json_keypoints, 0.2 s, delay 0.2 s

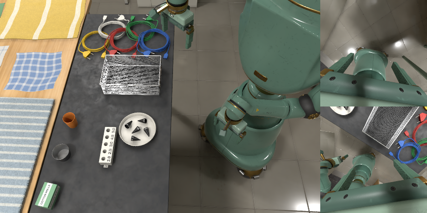R 356 -270 1092, 0 0 -100, 0 -100 0, 110. L 346 36 755, 0 0 -100, 0 -100 0, 110. Camera 857 235 1774, -33 -41 -85, -74 67 -4
{"right": {"points": [355.8, -270.3, 1212.3, 356.0, -205.5, 1092.2, 356.2, -335.5, 1092.4]}, "left": {"points": [346.3, 35.8, 875.5, 346.3, -29.2, 755.5, 346.2, 100.8, 755.5]}}

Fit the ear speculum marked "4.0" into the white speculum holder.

{"right": {"points": [356.3, -270.4, 1211.9, 356.3, -205.5, 1091.9, 356.3, -335.5, 1092.0]}, "left": {"points": [346.3, 35.2, 859.8, 346.3, -29.7, 739.8, 346.3, 100.3, 739.9]}}
